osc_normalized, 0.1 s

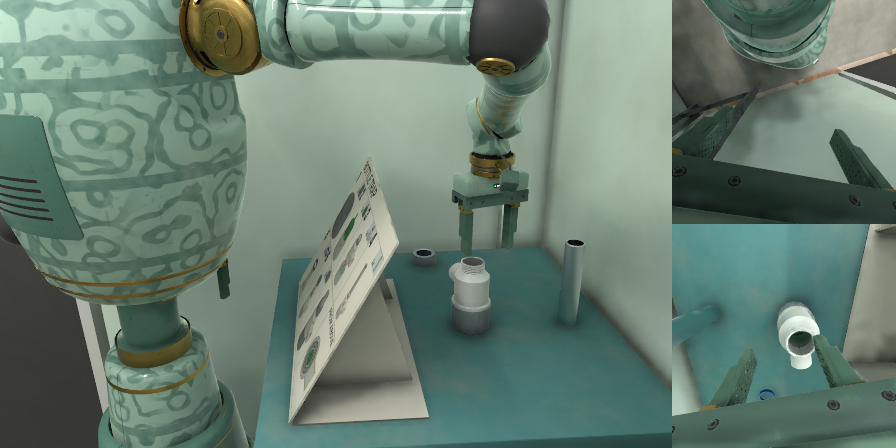R 302 -486 156, -1 0 -100, -72 69 1, 65. L 203 77 -3, 0 -1 -100, 0 100 -1, 110. Base. Camera -561 -718 537, 80 48 -36, 50 -86 -4

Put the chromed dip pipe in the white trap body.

[0.055, -0.096, 0.063, -0.005, -0.002, 0.079, -0.18, 0.000, 0.000, 0.000, 0.000, 0.000, 0.000, -1.00, 0.000, 0.000, 0.000]
